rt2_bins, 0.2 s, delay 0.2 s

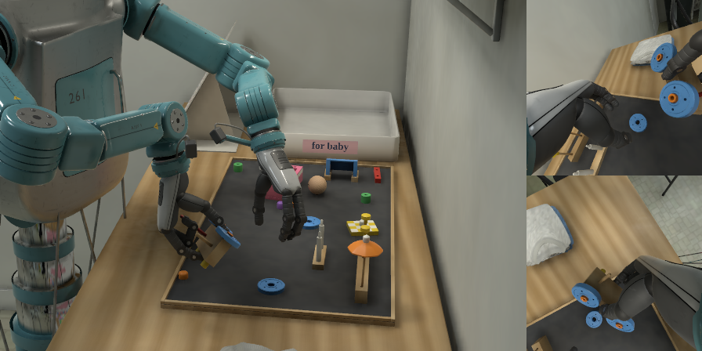R 454 -144 130, 68 30 -67, -49 -49 -72, 27, tips 14 18 124, 15 75 125, 6 45 63. L 524 -28 124, -11 -10 -99, -90 44 5, 56, tips 15 -11 124, 24 -82 126, 6 -83 125. Base. Camera 1039 -1370 791, -34 86 -37, 93 37 1

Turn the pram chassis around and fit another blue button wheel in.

0 128 128 128 128 128 128 223 128 128 128 128 128 128 128 128 128 130 121 107 135 120 110 105 128 128 128 128 128 128 128 128 128 128 128 128
